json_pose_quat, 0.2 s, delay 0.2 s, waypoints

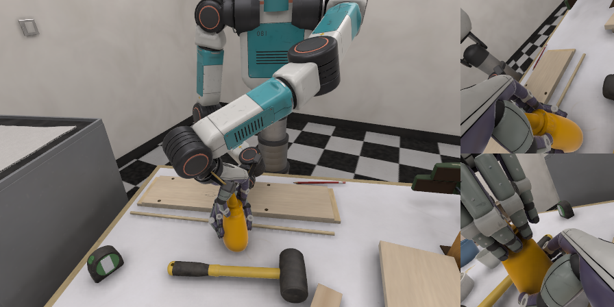R 471 -66 60, 82 38 -42, 42 -91 0, 55, tips 15 12 122, 20 82 124, 4 82 123, -12 84 120, -28 80 106. L 472 -60 137, -1 -1 -100, 88 -47 0, 35, tips 14 -20 122, 21 -69 123, 4 -71 122, -13 -63 120, -28 -66 108. Camera 933 47 555, -84 -20 -50, -20 98 -5
{"right": {"position": [0.471, -0.066, 0.060], "rotation": [0.116, -0.823, -0.182, -0.525], "gripper": 0.055, "thumb": [0.015, 0.012, 0.122], "index": [0.020, 0.082, 0.124], "middle": [0.004, 0.082, 0.123], "ring": [-0.012, 0.084, 0.120], "little": [-0.028, 0.080, 0.106]}, "left": {"position": [0.472, -0.060, 0.137], "rotation": [0.001, 0.856, 0.517, -0.005], "gripper": 0.035, "thumb": [0.014, -0.020, 0.122], "index": [0.021, -0.069, 0.123], "middle": [0.004, -0.071, 0.122], "ring": [-0.013, -0.063, 0.120], "little": [-0.028, -0.066, 0.108]}}

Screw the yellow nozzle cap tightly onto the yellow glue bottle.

{"right": {"position": [0.472, -0.065, 0.059], "rotation": [0.114, -0.824, -0.182, -0.525], "gripper": 0.041, "thumb": [0.013, 0.036, 0.117], "index": [0.019, 0.073, 0.124], "middle": [0.004, 0.072, 0.122], "ring": [-0.012, 0.080, 0.120]}, "left": {"position": [0.474, -0.061, 0.135], "rotation": [0.000, 0.940, 0.341, -0.002], "gripper": 0.020, "thumb": [0.017, -0.044, 0.116], "index": [0.021, -0.053, 0.120], "middle": [0.004, -0.062, 0.119], "little": [-0.027, -0.066, 0.108]}}
